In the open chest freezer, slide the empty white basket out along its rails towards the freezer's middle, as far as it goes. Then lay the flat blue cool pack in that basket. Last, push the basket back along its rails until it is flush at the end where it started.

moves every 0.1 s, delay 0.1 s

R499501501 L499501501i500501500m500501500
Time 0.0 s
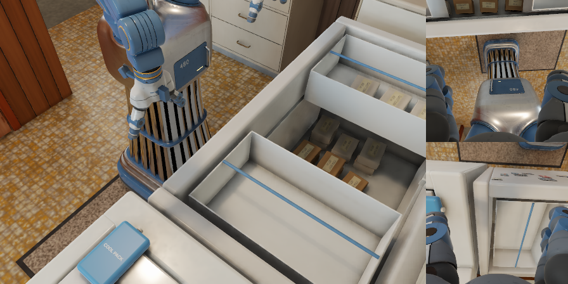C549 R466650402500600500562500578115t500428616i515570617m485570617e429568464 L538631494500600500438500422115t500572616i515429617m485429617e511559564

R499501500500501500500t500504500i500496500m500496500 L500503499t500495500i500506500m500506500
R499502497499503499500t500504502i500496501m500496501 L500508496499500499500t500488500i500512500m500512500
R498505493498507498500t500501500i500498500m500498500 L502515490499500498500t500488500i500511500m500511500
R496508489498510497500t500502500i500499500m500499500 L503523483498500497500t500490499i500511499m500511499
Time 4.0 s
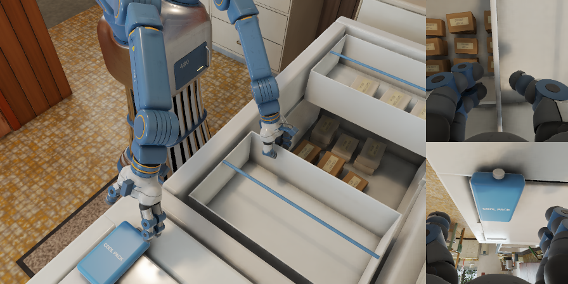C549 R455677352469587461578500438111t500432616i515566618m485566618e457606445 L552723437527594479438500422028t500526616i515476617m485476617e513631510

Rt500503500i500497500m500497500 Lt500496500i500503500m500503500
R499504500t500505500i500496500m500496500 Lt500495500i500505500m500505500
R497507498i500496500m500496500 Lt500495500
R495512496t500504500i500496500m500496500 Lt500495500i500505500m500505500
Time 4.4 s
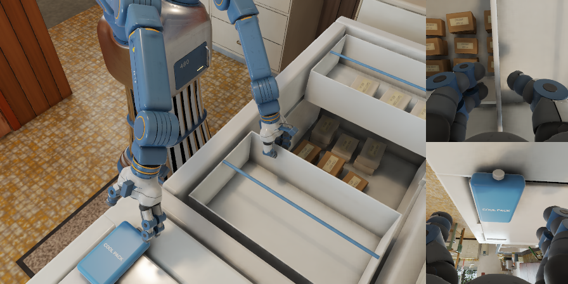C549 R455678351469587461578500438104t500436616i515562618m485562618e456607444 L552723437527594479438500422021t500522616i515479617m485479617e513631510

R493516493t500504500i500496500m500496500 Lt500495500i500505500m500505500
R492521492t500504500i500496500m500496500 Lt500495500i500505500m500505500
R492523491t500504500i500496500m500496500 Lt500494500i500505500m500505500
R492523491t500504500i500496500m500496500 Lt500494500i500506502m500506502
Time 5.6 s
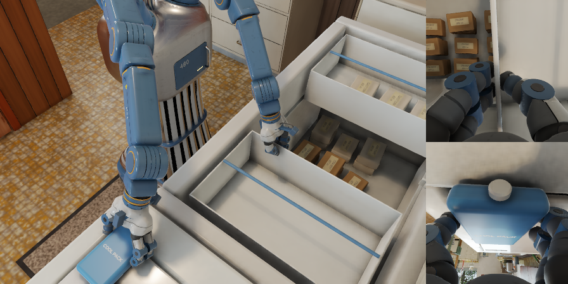C549 R449694344469587461578500438085t500446616i515553617m484553617e451627438 L553723439527594479438500422000t500512616i515490620m485490620e514629510

Rt500522498i500482499m501482499 L524499533t500482487
L530499540
L533499544t500483487
L535499547
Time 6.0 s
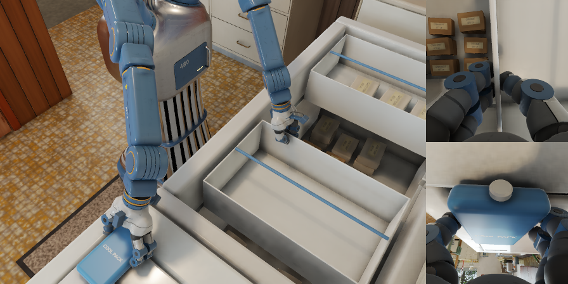C549 R449694344469587461578500438084t500447616i515553617m484553617e451627438 L565723454527594478438500422000t500512616i515490620m485490620e523621516

R500499502 L535499547
R500494503 L534499546
R502487505 L534499546e529488530
R506478509499499500500 L535499547e529490533
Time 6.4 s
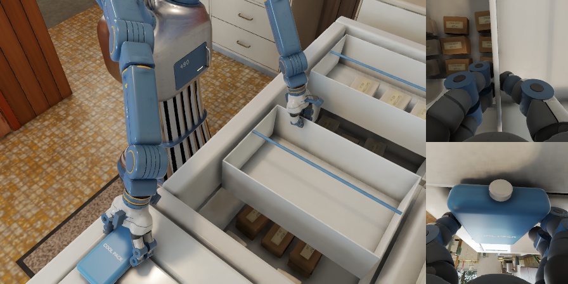C549 R449693344469587462578500438084t500447616i516553617m485553617e451623439 L580723473527594479438500422000t500512616i515490620m485490620e535615527

R511473514499497500500 L535499547e527492534
R519473521499494500500 L531499543
R525479528500490500500 L527499537
R532487533500487500500 L522499530
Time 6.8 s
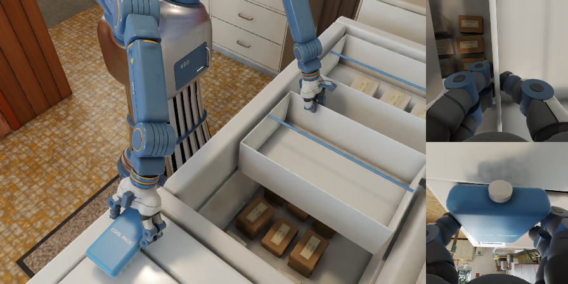C549 R458682353473587458584500446084t500447616i516553617m485553617e457605445 L594723490527594479438500422000t500512616i515490620m485490620e545614539

R534492534500485500500 L517499524
R531494530500486500500 L512499518
R524496524499489500500 L508499512
R514498515499493501500 L505499509
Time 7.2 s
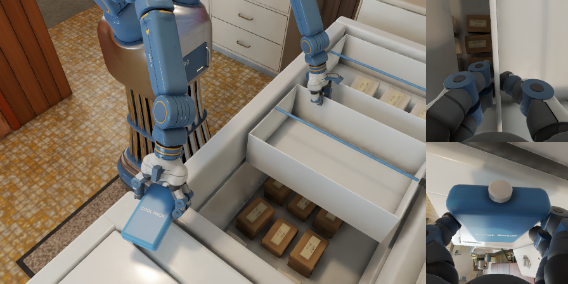C549 R472680365483587453593500464084t500447616i516553617m485553617e462593454 L598723496526594478437500422000t500512616i515491619m485491619e548615545

R506498508500496501500 L506499509
R503498505i498482499
Li500514492m500513492
hold
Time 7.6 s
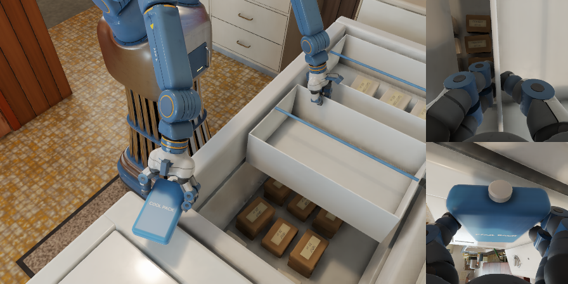C549 R474680367484587453595500468084t500447616i516553617m485553617e463592455 L598723496526594478437499422000t500513616i515491619m485491619e549615545

hold
hold
R500498502499500500500
hold
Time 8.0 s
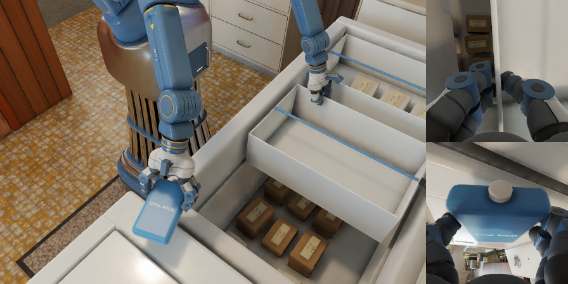C549 R474680367484587453595500467084t500447616i516553617m485553617e463592455 L598723496526594478437499422000t500513616i515491619m485491619e549615545

R500498503
hold
hold
R501498503 Lt500481486
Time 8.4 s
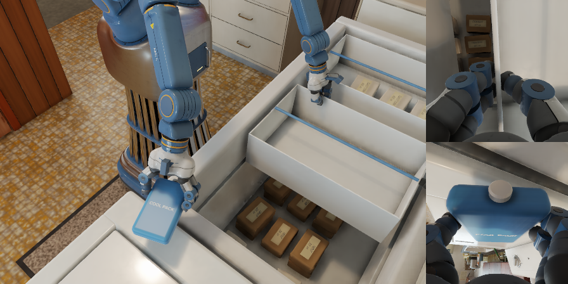C549 R474680367484587453595500467084t500447616i516553617m485553617e463592456 L598723496526594478437499422000t500513616i515491619m485491619e549615545

R505498506499498500500
R510499511499495500500i497482499e505493508
R518500519499492500500e508491512
R527501527500488500500e508488515
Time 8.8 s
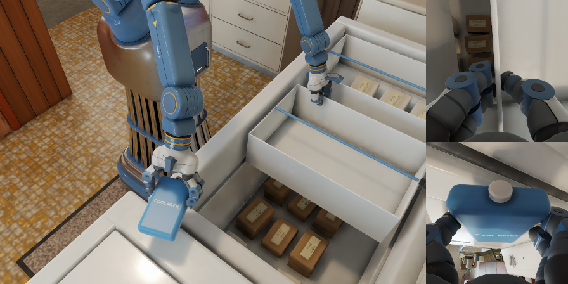C549 R478680371487587452597500474084t500447616i515553617m485553617e465590458 L598723496526594478437499422000t500513616i515491619m485491619e549615545

R533501533500485500500
R537501536499483500500
R539502538499482500500
R540502538500482500500
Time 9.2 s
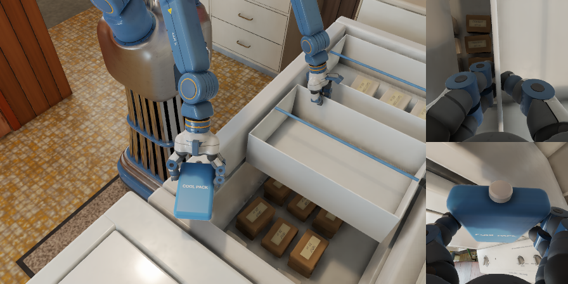C549 R495681386500587450600500500084t500447616i515553617m485553617e470585467 L598723496526594478437499422000t500513616i515491619m485491619e549615545

R539502538500482500500
R539502537499482500500
R539502537499482500500
R539502538500482500500
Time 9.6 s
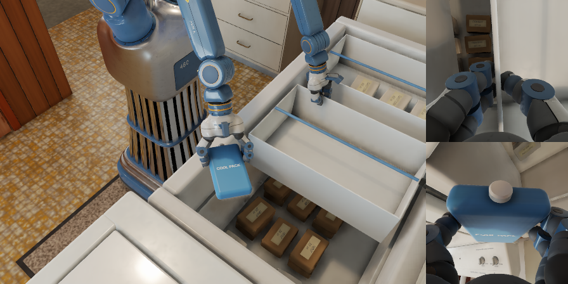C549 R513683401514587452596500528084t500447616i515553617m485553617e474582474 L598723496526594478437499422000t500513616i515491619m485491619e549615545

R539503538500482500500 Lt500481485i500513492m500512493
R539502537499482500500
R539502537499482500500
R539502538500482499500
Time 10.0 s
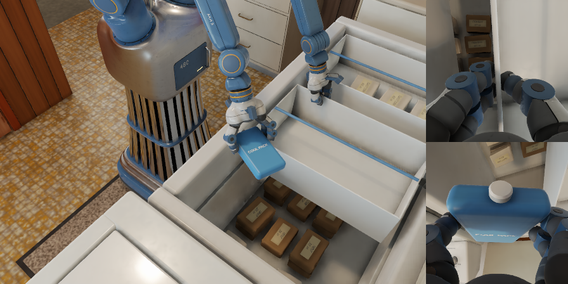C549 R530685417526587458584501554084t500447616i515553617m485553617e478583478 L598723496526594478437499422000t500513616i515491619m485491619e549615545

R539503537500482499500
R538503536499483500500
R536507535499486500500
R534512533500488499500
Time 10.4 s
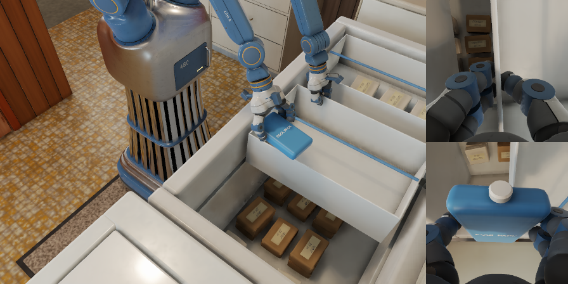C549 R548687432536587466568501573084t500447616i515553617m485553617e482586481 L598723496526594478437499422000t500513616i515491619m485491619e549615545

R530519529500492499500
R527525526
R525529523500499499500
R522531518
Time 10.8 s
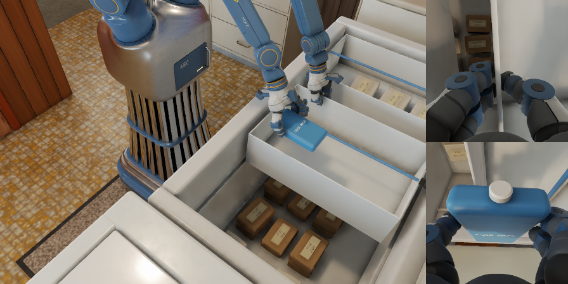C549 R561698443539587469562500578084t500447616i515553617m485553617e492596485 L599723496526594478437499422000t500513616i515491619m485491619e549615545

R517533510
R513535503
R511536498
R509536495
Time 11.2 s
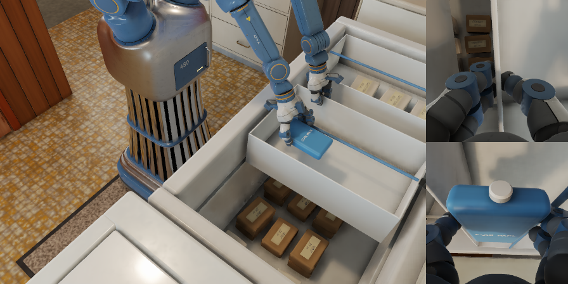C549 R567712445539587469562500578084t500447616i515553617m485553617e497608487 L599723496526594478437499422000t500513616i515491619m485491619e549615545

R507536495
R505535497 Lt500480484i500512492m500511493
R503534500
R502533502499500500500
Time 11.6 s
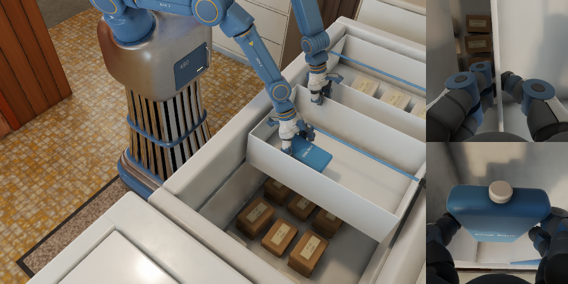C549 R571731443539587469562499578084t500447616i515553617m485553617e500629484 L598723496526594478437499422000t500513616i515491619m485491619e549615545

R502530503
R501526504
R501521504
R501517502
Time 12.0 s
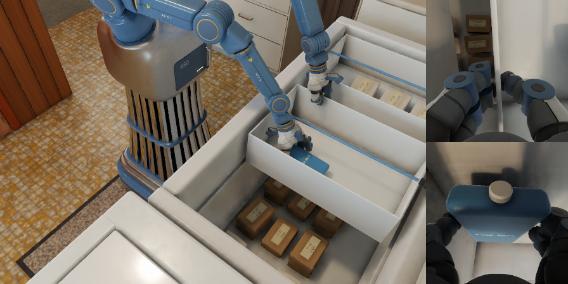C549 R571743444539587469562500578084t500447616i515553617m485553617e500643485 L598723496526594478437499422000t500513616i515491619m485491619e549615545

R500512501
R500508501
R500504501
R499503502t500516499i498487500m501486500
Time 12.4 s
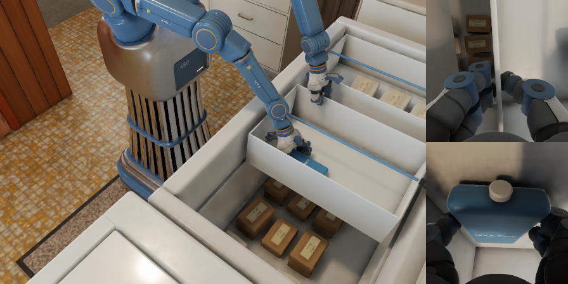C549 R572747444539587469562500578084t500447616i515553617m484553617e499648485 L598723496526594478437499422000t500513616i515491619m485491619e549615545

R500501501t500505500i499495500m501495500
Rt500499500i501500500m500501500
Rt500499500i500501500
Rt500499500i500502500m500502500
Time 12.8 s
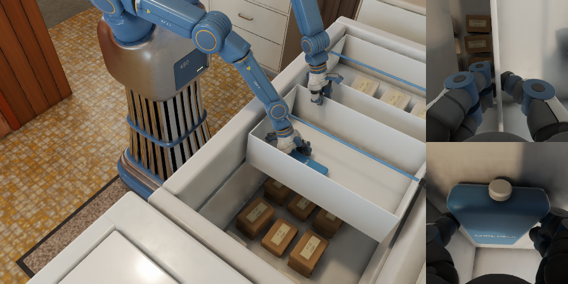C549 R572748444539587469562500578087t500444616i515554617m484554617e499648485 L598723496526594478437499422000t500513616i515491619m485491619e549615545

Rt500498500i500502500m500502500
Rt500496500i500504500m500504500 Lm500510494
hold
Ri500502500m500502500
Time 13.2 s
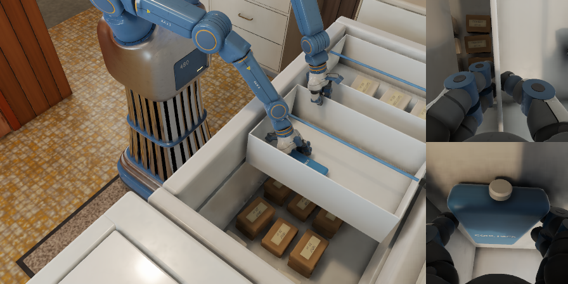C549 R572748444539587469562500578094t500441616i515558617m484557617e499648485 L598723496526594478437499422000t500513616i515491619m485491619e549615545

hold
hold
hold
hold
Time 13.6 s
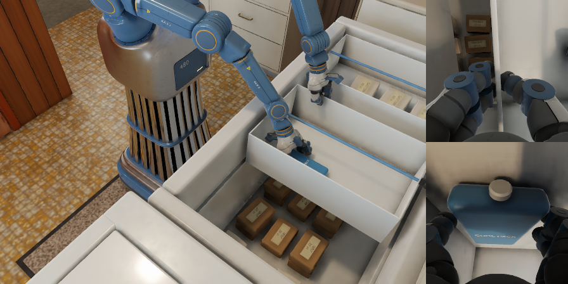C549 R572748444539587469562500578095t500440616i515558617m484558617e499648485 L598723496526594478437499422000t500513616i515491619m485491619e549615545

hold
R500501501
hold
hold
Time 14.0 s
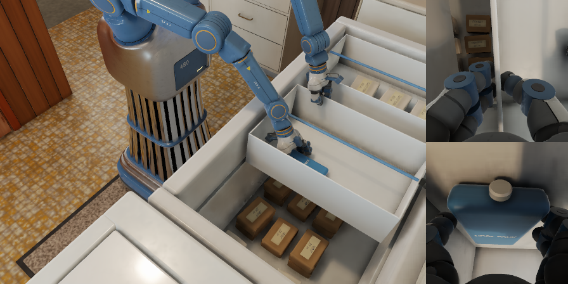C549 R572748444539587469562500578095t500440616i515558617m484558617e499649485 L598723496526594478437499422000t500513616i515491619m485491619e549615545

hold
R500497501
R499493501t500504500i500497500m500497500
R499487501t500506500i500495500m500495500
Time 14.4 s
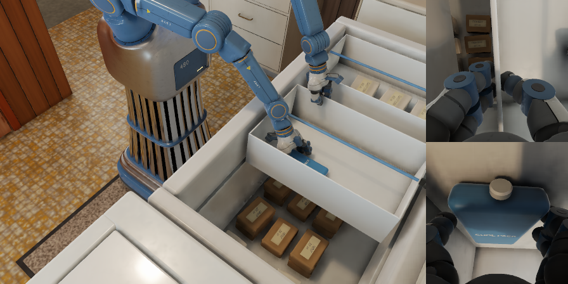C549 R572746444539587469562500578094t500441616i515558617m484558617e499647485 L598723496526594478437499422000t500513616i515491619m485491619e549615545

R499481501i500495500m500495500
R499476500t500506500i500499500m500494500
R498473499t500503500i500498500m500498500
R498470499t500508500i500494500m500494500 Lt500479484i501512493
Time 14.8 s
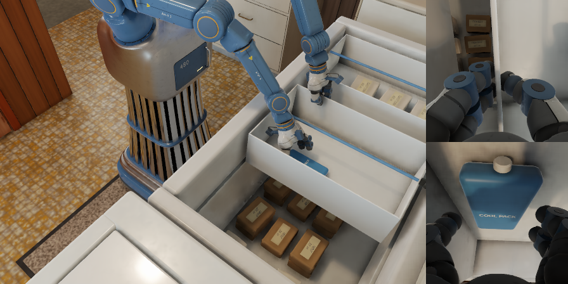C549 R571736443539586469562500578083t500447616i515554617m484552617e501635485 L598723496526594478437499422000t500513616i515491619m485491619e549615545

R497466500t500502500i500495500m500498500
R495462502t500505500m500495500
R493458505t500498500m501500500 L505499508
R489456507t500498500 L503499505
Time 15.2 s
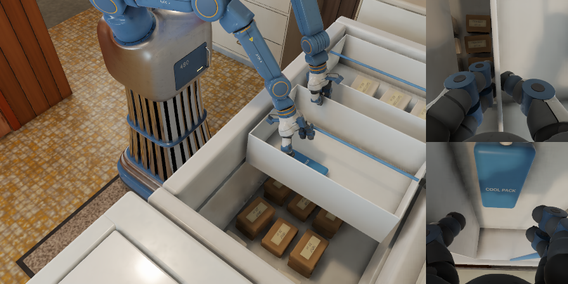C549 R569719444539586469562500578075t500451616i515550617m485549617e499617485 L598723496526594478437499422000t500513616i515491619m485491619e549615545

R485457505m500501500 L499499501
R480463497 L491499490
R474470487 L481499477
R467479476 L470499463i500515491m500514492
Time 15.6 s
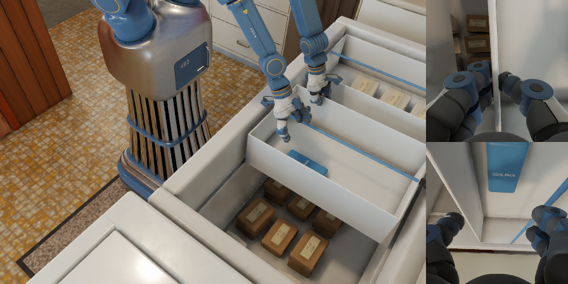C549 R561702443539586468562500578078t500449616i515550617m485549617e493599485 L595723492527594479438500422000t500510615i515489620m485489620e545614540

R463485467 L466499458
R462487465 L465499456
R462488465 L465499456e477501475
R462488465 L465499457
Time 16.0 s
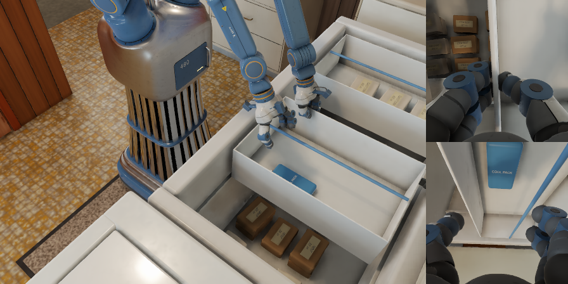C549 R544695428539587469562500578078t500449616i515550617m485549617e481591473 L581723475527594480438501421000t500510615i515489620m485489620e535616527

R462488464 L465499456
R461488464 L464499456
R461488465 L464499456
R463488466 L466499457
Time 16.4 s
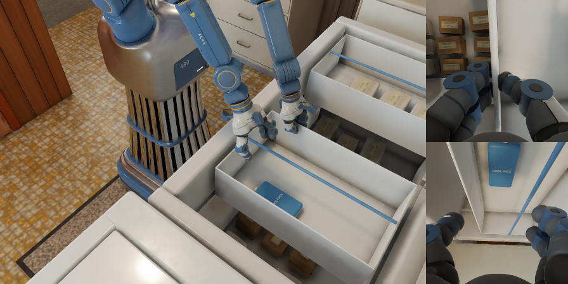C549 R527690412539587469562500578078t500449616i515550617m485549617e463587460 L567723456527594480438501421000t500510615i515489620m485489620e524620517

R466489468 L467499459
R472491474 L471499464
R479494482 L475499470
R489497491 L481499478
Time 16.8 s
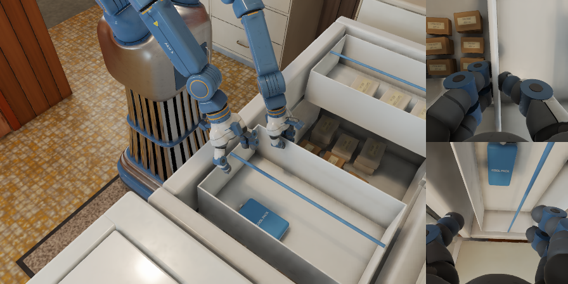C549 R514685400539587469562500578078t500449616i515550617m485549617e448587452 L555723442527594480438501421000t500510615i515489620m485489620e515628511

R496499497 L486499484
R498500500 L489499488
L492499491
L494499495
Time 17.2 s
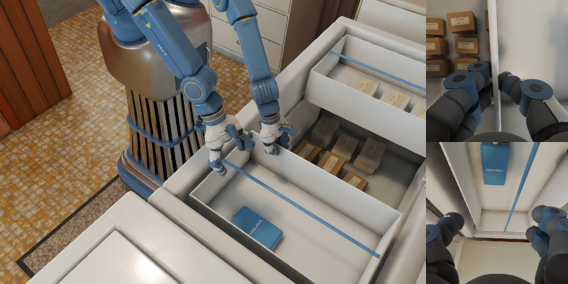C549 R513685399539587469562500578078t500449616i515550617m485549617e447587451 L552723437527594480438501421000t500510615i515489620m485489620e512632509

L496499497
hold
hold
hold
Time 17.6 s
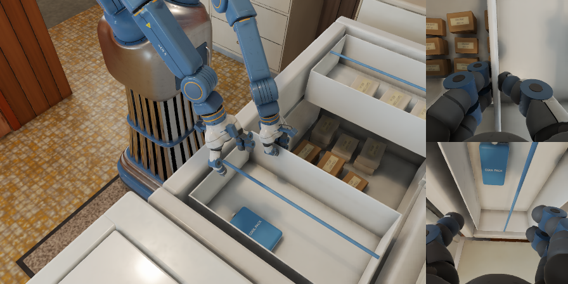C549 R513685399539587469562500578078t500449616i515550617m485549617e447587451 L551723437527594480438501421000t500510615i515489620m485489620e512633509

hold
R499501500
R498501500
Lt500483485i500516490
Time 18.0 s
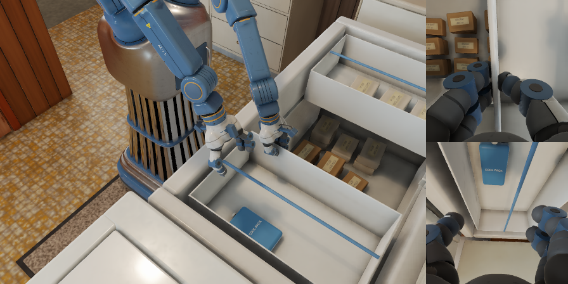C549 R513685399539587469562500578078t500449616i515550617m485549617e447587451 L552723437527594480438501422000t500510615i515489620m485489620e512633509

hold
hold
Lt500491493i500509495m500508496
L497499498t500500501i500501500m500501500
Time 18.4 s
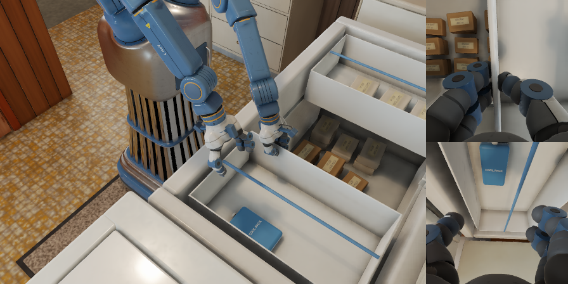C549 R513685399539587469562500578078t500449616i515550617m485549617e447587451 L552723437527594480438501422000t500510615i515488620m485489620e512633509

L498499500t500501500i500497499m500497499
L499499501t500501499i500498497m500498497
L500499501t500502499i500496498m500497497
L501497501t500502500i500497498m500494500
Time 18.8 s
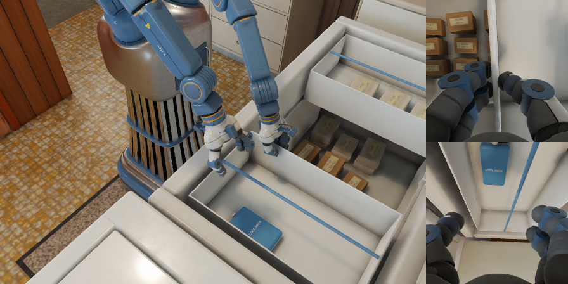C549 R513685399539587469562500578078t500449616i515550617m485549617e447587451 L551723437527594479438500422004t500513615i515486618m485486618e512631509

L500493501t500510500i500491499m500490499
L499488501t500516500i500488499m500487499
L499478501t500517500i500486500m500487499e503477503
L499469501t500517500i500485500m500485500e504470505
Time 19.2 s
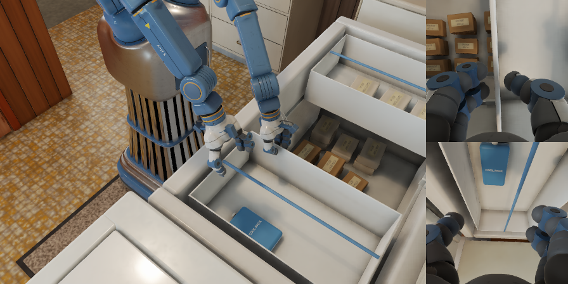C549 R513685399539587469562500578078t500449616i515550617m485549617e447587451 L552717437527594479438500422027t500525616i515476617m485476617e513625510

L495463504i500488500
L489461508
L485461512
L484463513
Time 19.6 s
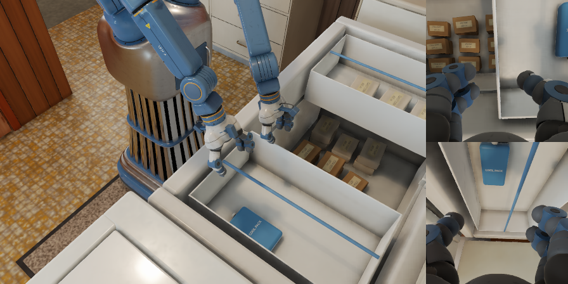C549 R513685399539587469562500578078t500449616i515550617m485549617e447587451 L548699440527594478438500422048t500536616i515465617m485465618e511607513

L487472510
L491483507
L496493504
L499498501
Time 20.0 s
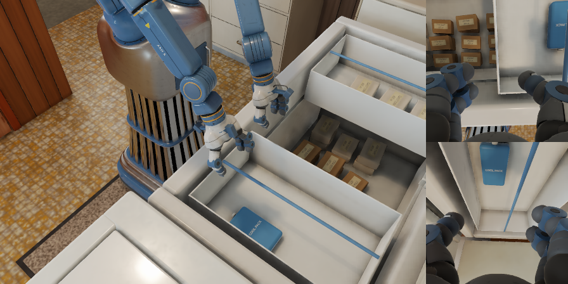C549 R513685399539587469562500578078t500449616i515550617m485549617e447587451 L544690443527594478438500422050t500537616i515465617m485465618e508597516

hold
hold
hold
hold
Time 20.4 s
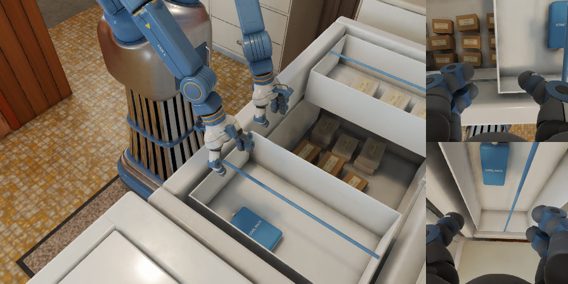C549 R513685399539587469562500578078t500449616i515550617m485549617e447587451 L544690443527594479438500422050t500537616i515465617m485465618e508598516

hold
hold
hold
hold
